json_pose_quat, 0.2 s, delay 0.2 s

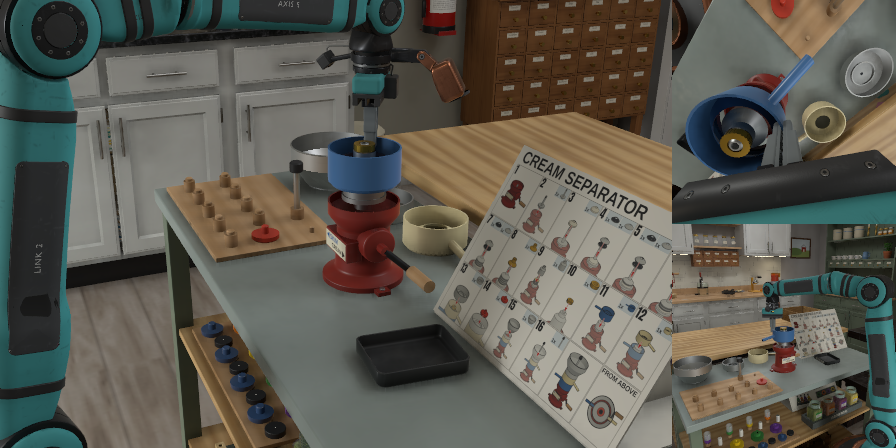R 652 281 233, 0 0 -100, 43 90 0, 1. Base. Camera 255 -1056 646, 22 90 -38, 97 -24 0
{"arm": {"position": [0.652, 0.281, 0.233], "rotation": [0.000, 0.218, 0.976, 0.001], "gripper": 0.001}, "base": [0.000, 0.000, 0.000]}

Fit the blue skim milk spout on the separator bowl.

{"arm": {"position": [0.651, 0.281, 0.196], "rotation": [0.000, 0.219, 0.976, 0.000], "gripper": 0.000}}
